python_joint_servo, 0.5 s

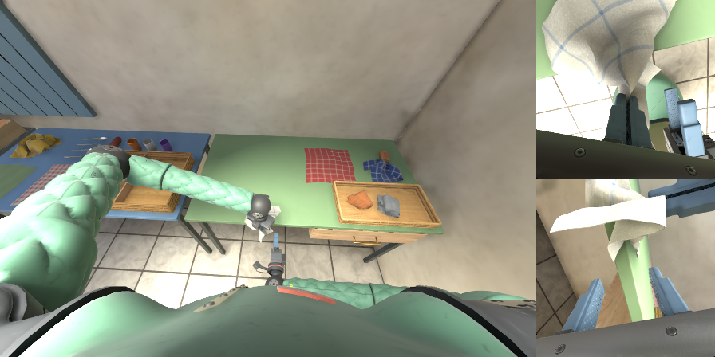R joints 9 32 -85 108 -69 -83 13, 428 -37 806, 98 -4 -18, 18 -1 98, 55. L joints 66 31 -114 118 52 -70 69, 470 33 855, 0 0 -100, -50 -87 0, 2. Torso joints 915. Base. Head 0 52. Camera 135 0 1667, 61 0 -79, 0 -100 0
right.servo_j([0.165, 0.567, -1.485, 1.885, -1.208, -1.447, 0.219])
right.gripper.move(0.055)
left.servo_j([1.152, 0.547, -1.996, 2.067, 0.905, -1.228, 1.202])
left.gripper.move(0.002)
torso.move(0.915)
base.move(0.000, 0.000, 0.000)
head.move(0.001, 0.908)

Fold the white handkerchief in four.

right.servo_j([0.225, 0.629, -1.558, 1.878, -1.271, -1.289, 0.292])
right.gripper.move(0.049)
left.servo_j([1.151, 0.547, -1.997, 2.066, 0.905, -1.228, 1.201])
left.gripper.move(0.000)
head.move(0.003, 0.908)
